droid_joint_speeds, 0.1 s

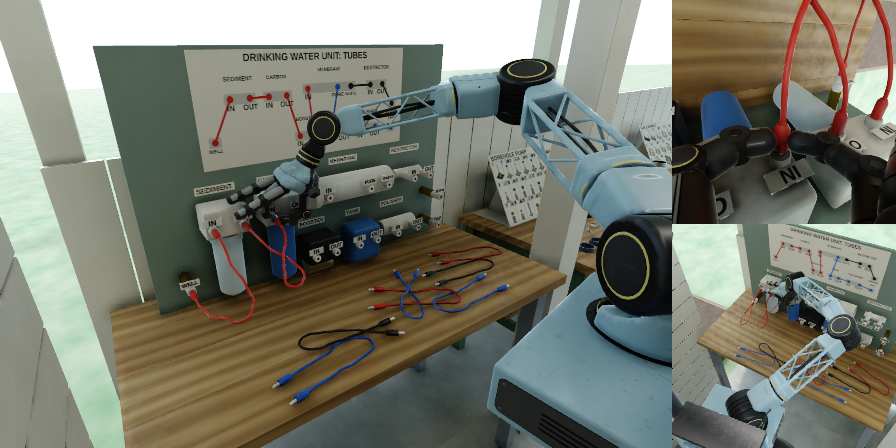R joints 42 67 81 96 -62 49 -32, 830 158 249, 27 43 -86, 12 87 47, 9, tips 0 -19 158, 30 116 164, 0 13 159, -30 124 158. Torso joints 534. Base. Camera 8 627 636, 71 -58 -39, -64 -77 -3

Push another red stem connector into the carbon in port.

[0.00, 0.00, 0.00, 0.00, 0.00, 0.00, 0.00, 0.93, 0.000, 0.000, 0.000, 0.000, 0.000, 0.000, 0.000, 0.000, 0.000, 0.000, 0.000, 0.000, 0.000, -0.003, 0.000, 0.00]
